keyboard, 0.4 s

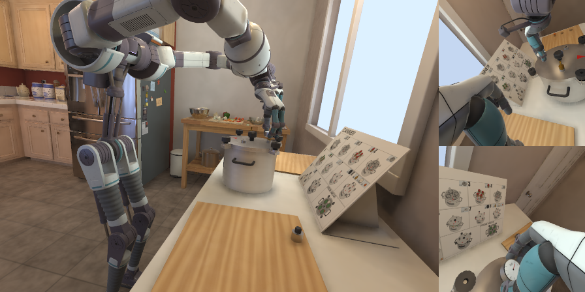R 207 125 806, -1 100 -1, 22 -1 -97, 39, tips 22 28 153, 34 87 155, 8 87 154. L 275 63 1115, -1 100 0, -45 0 89, 37, tips 21 -19 154, 21 -97 155, 9 -55 93. Base. Camera 1213, 2 24 97, 100 -8 0

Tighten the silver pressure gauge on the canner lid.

R> q24 z9 thumb 0 -5 0 index 0 5 0 middle 0 6 0 L> x1
